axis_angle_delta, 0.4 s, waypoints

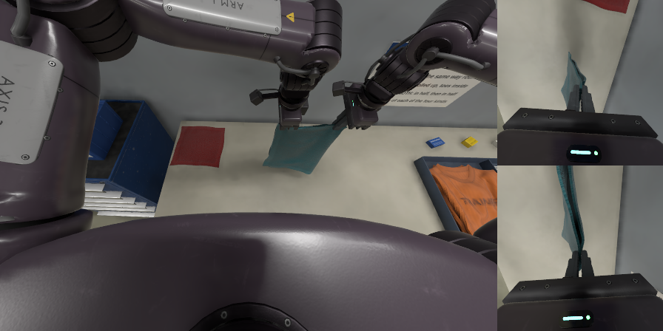R 469 -282 373, 19 8 -98, 98 -1 19, 5. L 468 -110 373, 19 -3 -98, 98 0 19, 4. Base. Head 0 63. Camera 120 -3 782, 45 0 -89, 0 -100 0

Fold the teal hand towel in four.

right position: 0.4 -2.0 0.4; rotation: -0.21 -0.78 -0.59 0.2; gripper: 0.4
left position: 0.4 -2.1 0.4; rotation: 0.32 -0.94 0.12 0.6; gripper: 0.0
base: 0.0 0.0 0.0
head: 0.1 0.0
